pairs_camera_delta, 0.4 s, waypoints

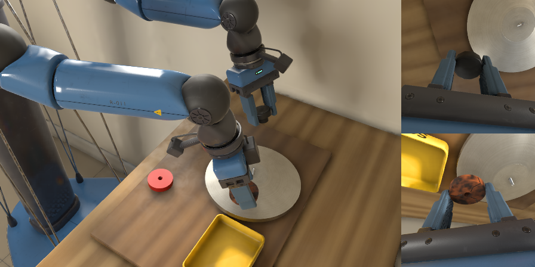R 83 102 675, 35 68 65, 0 -69 72, 53. L 134 -43 800, 28 82 50, -83 47 -30, 40. Base. Camera 627, 0 -73 -69

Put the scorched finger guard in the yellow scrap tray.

R: position x=-30 y=+60 z=-53 rotation rx=-0.2 ry=+0.1 rz=+0.1 grip=-11 | L: position x=+0 y=+0 z=+0 grip=-11 | base forward=+0 left=+0 turn_left=+0.0
